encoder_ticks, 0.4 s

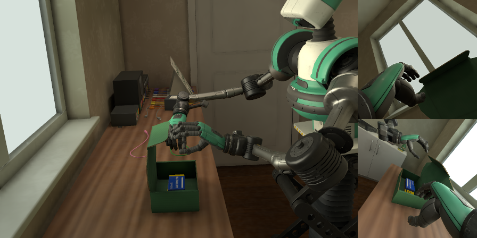R joints 33 51 -34 88 112 -64 -66, 485 -185 864, 0 38 -92, 29 88 37, 62, tips 15 8 124, 21 85 125, 4 85 125, -12 86 121, -28 83 110. L joints 59 48 -97 124 -56 -83 106, 494 82 982, 91 -6 -40, -40 -1 -92, 46, tips 16 -19 124, 21 -78 125, 4 -81 125, -12 -81 122, -27 -83 109. Torso joints 267. Base. Camera 495 1090 1371, 0 -96 -30, -100 2 -5
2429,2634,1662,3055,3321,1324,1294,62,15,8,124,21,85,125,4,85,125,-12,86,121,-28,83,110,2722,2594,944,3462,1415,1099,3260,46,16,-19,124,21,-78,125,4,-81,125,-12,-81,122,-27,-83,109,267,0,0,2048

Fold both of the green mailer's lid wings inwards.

2379,2745,1696,3145,3329,1485,1603,40,15,20,124,21,77,125,4,80,125,-12,81,121,-28,83,109,2821,2785,1019,3522,1775,1388,3325,52,15,-13,124,21,-81,126,4,-80,125,-12,-81,122,-27,-83,109,267,0,0,2048
